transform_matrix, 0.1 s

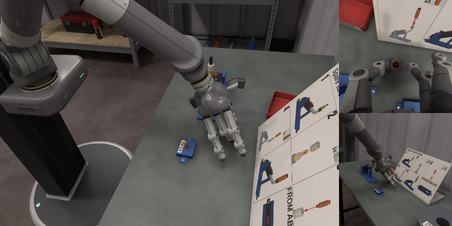R 741 -79 51, 49 -6 -87, -1 -100 6, 28, tips 0 -28 175, 30 100 175, 0 24 177, -30 100 175. Camera 708 -630 629, -21 71 -68, 98 19 -9
matrix: 0.870 -0.014 0.492 0.741 0.017 -0.998 -0.060 -0.079 0.492 0.060 -0.868 0.051; gripper: 0.028; thumb: 0.000 -0.028 0.175; index: 0.030 0.100 0.175; middle: 0.000 0.024 0.177; ring: -0.030 0.100 0.175

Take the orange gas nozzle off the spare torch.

gripper: 0.031; index: 0.030 0.114 0.166; middle: 0.000 0.026 0.177; ring: -0.030 0.114 0.166
